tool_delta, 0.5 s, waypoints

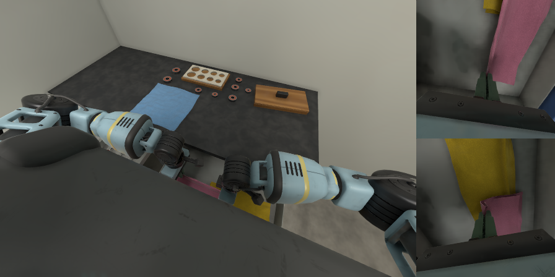R 71 558 109, -1 100 -5, -38 -6 -92, 2. L -112 557 185, -1 100 -6, -39 -5 -92, 2. Base. Head 23 57. Camera 1258, 0 84 54, 100 0 0

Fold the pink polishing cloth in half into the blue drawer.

R500488513505500499499 L501487514506500500499 B500500500
